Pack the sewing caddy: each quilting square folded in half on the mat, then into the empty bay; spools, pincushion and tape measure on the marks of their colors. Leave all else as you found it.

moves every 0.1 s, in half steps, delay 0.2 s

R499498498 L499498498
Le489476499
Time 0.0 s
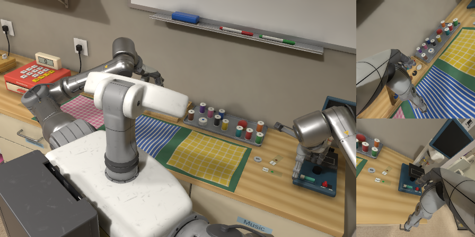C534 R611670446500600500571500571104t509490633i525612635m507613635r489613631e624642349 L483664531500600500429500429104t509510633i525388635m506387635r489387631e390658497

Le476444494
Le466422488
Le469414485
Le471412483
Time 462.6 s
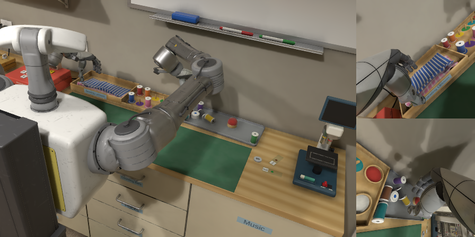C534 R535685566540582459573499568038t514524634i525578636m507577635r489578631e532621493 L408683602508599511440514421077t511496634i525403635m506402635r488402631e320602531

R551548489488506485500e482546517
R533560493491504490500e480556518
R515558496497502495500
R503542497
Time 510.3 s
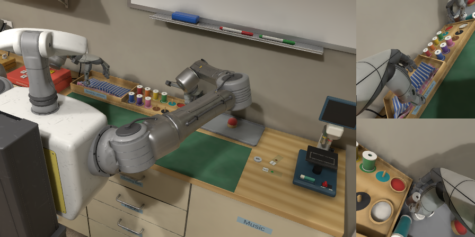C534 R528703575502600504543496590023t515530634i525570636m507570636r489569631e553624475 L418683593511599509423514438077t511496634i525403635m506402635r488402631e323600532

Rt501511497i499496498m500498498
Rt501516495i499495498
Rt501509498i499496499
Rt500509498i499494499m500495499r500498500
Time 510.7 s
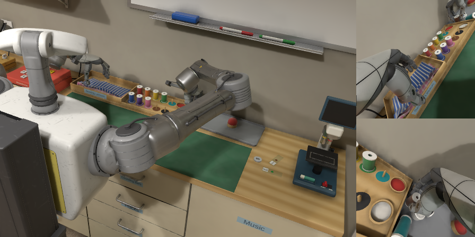C534 R528703575502600504543496590020t516532634i525568635m507570635r489565631e553624475 L418683593511599509423514438077t511496634i525403635m506402635r488402631e323600532

Rt500508498
Rt500508498
Rt500509497
Rt500509497
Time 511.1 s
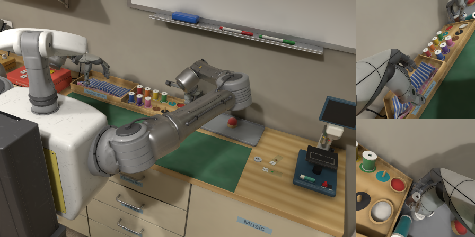C534 R528703575502600504543496590020t516532634i525568636m507569636r489563631e553624475 L418683593511599509423514438077t511496634i525403635m506402635r488402631e323600532

R501490498t500510497
R501476498t500510498
R495456497t500509498
R486438495t500509498
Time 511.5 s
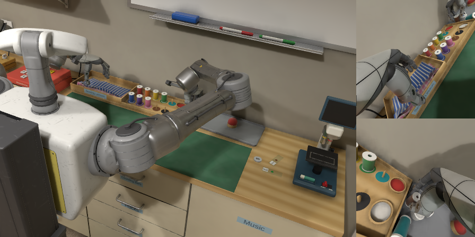C534 R529700575502600504543496590020t515532634i525568636m507569636r489563631e553623475 L418683593511599509423514438077t511496634i525403635m506402635r488402631e323600532

R467438494500498500500t500510497
R442454492t500510497
R421476491500498500500t500510497
R411490492500498500500t500510498
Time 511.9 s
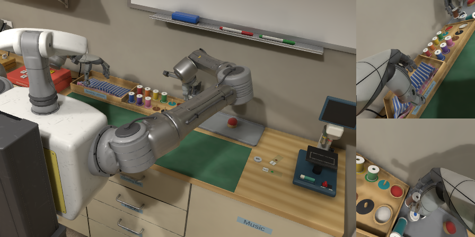C534 R519689574502600504542496590020t516532634i525568636m507569636r489563631e551616475 L418683593511599509423514438077t511496634i525403635m506402635r488402631e323600532

R410496494499496498500t500509498
R409498499t500509498
R415504506500496500500t500511497m500496498
R424512511t500510497
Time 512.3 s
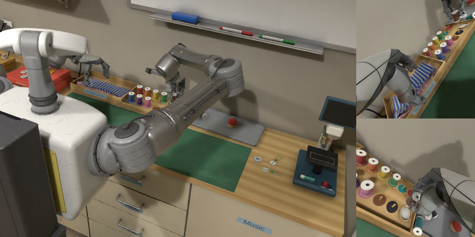C534 R502689574503600504541495591020t515532634i525568636m507569636r489563631e544614482 L418683593511599509423514438077t511496634i525403635m506402635r488402631e323600532

R441518513t500509498
R460522512t500509498
R477518508t500509498
Rt500510498
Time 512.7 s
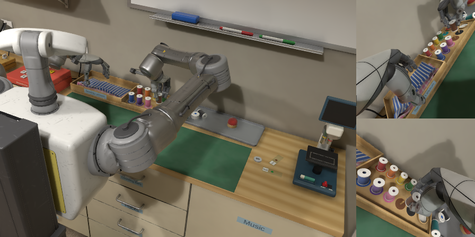C534 R489693577502600504540496592020t515532634i525568636m507569635r489563631e535616490 L418683593511599509423514438077t511496634i525403635m506402635r488402631e323600532

Rt500510498
Rt500510498
Rt500509498
R502500499t500509498
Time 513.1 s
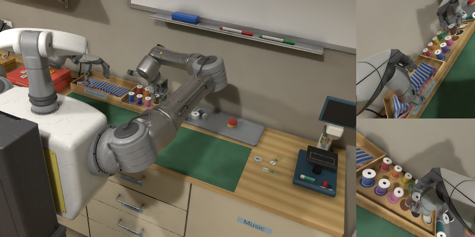C534 R488694577502600504540495592020t515532634i525568636m507569635r489563631e534617490 L418683593511599509423514438077t511496634i525403635m506402635r488402631e323600532

R502504501t500510498
R500506500t500510498
R499508498t500510497
R501508498t500509497
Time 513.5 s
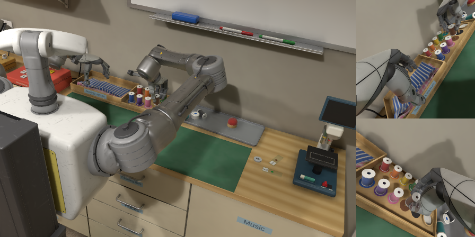C534 R488695578502600504539495592020t515532635i525568636m507569635r489563631e534618491 L418683593511599509423514438077t511496634i525403635m506402635r488402631e323600532

R501508498t499509497i500495498
R501508498t499509498
R501510496t499510498
R501510496t499510498i499496499
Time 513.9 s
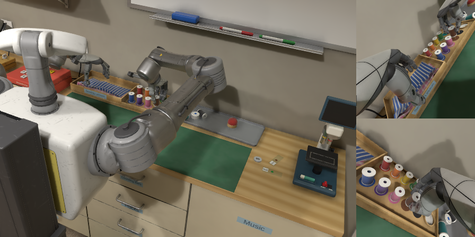C534 R488697578502600504539495592020t515532634i525567635m507569635r489563631e534619491 L418683593511599509423514438077t511496634i525403635m506402635r488402631e323600532

R499508498t499510497m500497499
R499508498t499510497
R501508498t499509497
R501508498t499509498
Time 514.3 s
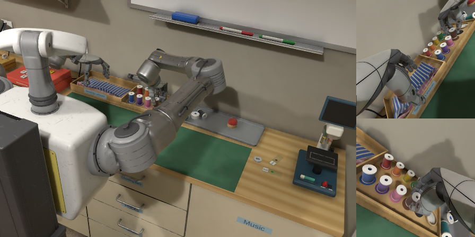C534 R488699578502600504539496592020t516532634i525568635m507569635r489563631e533620491 L418683593511599509423514438077t511496634i525403635m506402635r488402631e323600532

R501506498t499509498
R501504498t499509498
Rt499509498
Rt499509498
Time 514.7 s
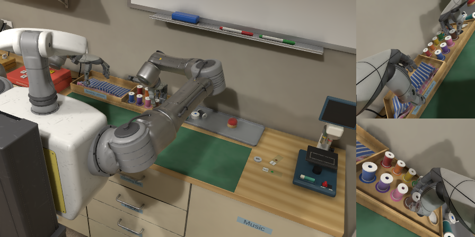C534 R488701578502600504539495592021t515532634i525568635m507569635r489563631e533621492 L418683593511599509423514438077t511496634i525403635m506402635r488402631e323600532

Rt499509498
Rt499509498
Rt500505499i500497500m500498500
Rt500500499i500500501m500499500
Rt500499500i500501500m500501500r500501500
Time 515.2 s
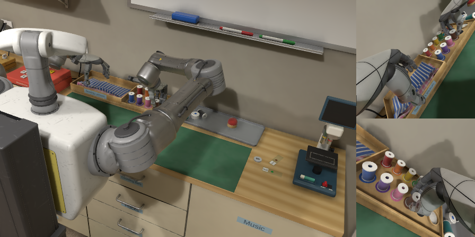C534 R488701578502600504539495592021t515532634i525568635m507569635r489563631e533621492 L418683593511599509423514438077t511496634i525403635m506402635r488402631e323600532

hold
Rt500499500i500501499m500502499r500502500
Ri500502500m500502500r500502500
Rt499495500i500506500m500505500r500506500
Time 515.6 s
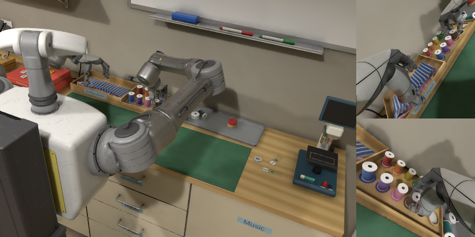C534 R488701578502600504539495592024t515530634i525569636m507571636r489563631e533621492 L418683593511599509423514438077t511496634i525403635m506402635r488402631e323600532

Rt499494500i500508500m500506500r500511500
Rr500511500
Rr500509500
hold
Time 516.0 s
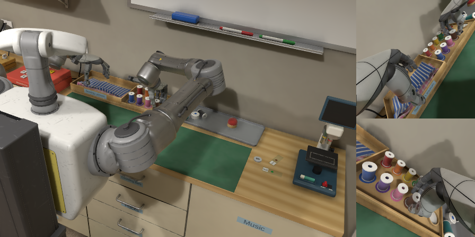C534 R488701578502600504539495592034t514525634i525576635m507576635r489572631e533621492 L418683593511599509423514438077t511496634i525403635m506402635r488402631e323600532

hold
hold
hold
R501484498t500497500i500503500m500503500r500503500
R501468496t499494500i500506500m500507500r500506500
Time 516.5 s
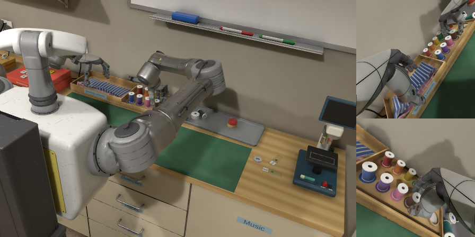C534 R488701578502600504539495592038t514524634i525578635m507577635r489578631e533621492 L418683593511599509423514438077t511496634i525403635m506402635r488402631e323600532

R508450492498502501500t499492500i500508500m500509500r500508500
R519440487496504501500
R542448477491508506500
R561466466486510510500
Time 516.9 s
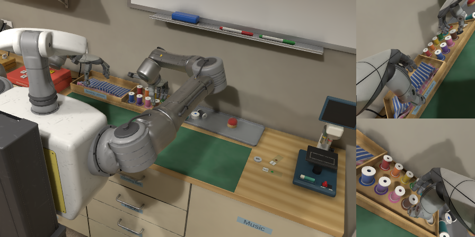C534 R490692577502600503541497591053t513517634i525585635m507586635r489586631e535616489 L418683593511599509423514438077t511496634i525403635m506402635r488402631e323600532

R576486458482512511500t500499500
R577500455482514509500
R575508456482514509500
R573512456484512508500
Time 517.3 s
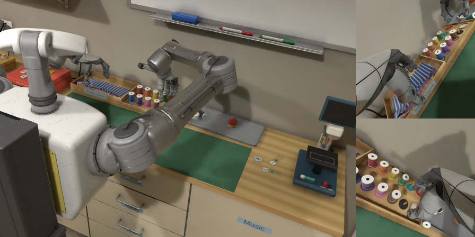C534 R502688570496600493547508588055t513515634i525586635m507587635r489587631e545614481 L419683593511599509423514438077t511496634i525403635m506402635r488402631e323600532

R567524462486512508500
R557534471487510507500
R539536482493506506500
R522530490497504503500
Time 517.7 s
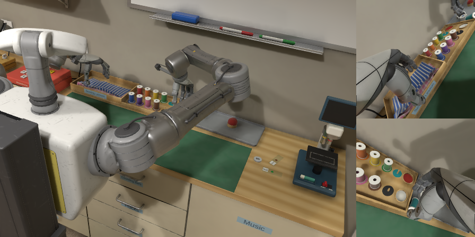C534 R517692561488598483554521581055t513515634i525586635m507587635r489587631e553618474 L418683593511599509423514438077t511496634i525403635m506402635r488402631e323600532

R509516494
hold
hold
hold
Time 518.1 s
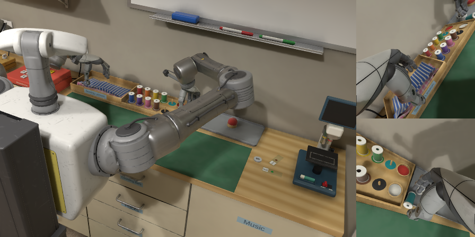C534 R521697559486597481556524579055t513515634i525586635m507587635r489587631e554620473 L418683593511599509423514438077t511496634i525403635m506402635r488402631e323600532

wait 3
R499498498
hold
hold
R508500498500498500500
R516500498501496502500
R520498497503496503500
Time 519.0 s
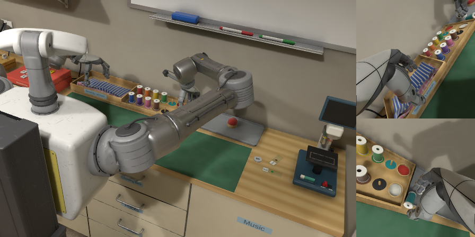C534 R521697559486597481556524579055t513515634i525586635m507587635r489587631e554621473 L418683593511599509423514438077t511496634i525403635m506402635r488402631e323600532

R520498497503496503500
R518498497502496501500
R516500500502496501500
R516500500
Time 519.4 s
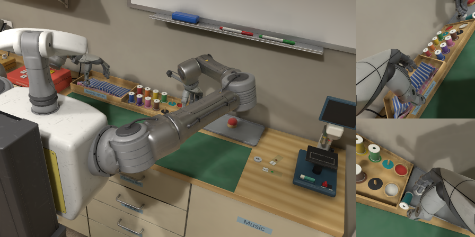C534 R525697559485597481553524581055t513515634i525586635m507587635r489587631e556622471 L419683593511599509423514438077t511496634i525403635m506402635r488402631e323600532

R518502499501498502500
R515506500
R511510501
R507512502
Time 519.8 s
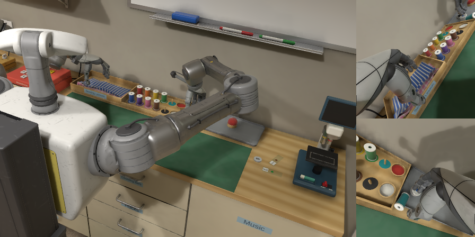C534 R528698560484597481551524583055t513515634i525586635m507587635r489587631e558623469 L418683593511599509423514438077t511496634i525403635m506402635r488402631e323600532

R502512499
R499508498
hold
Ri500501500
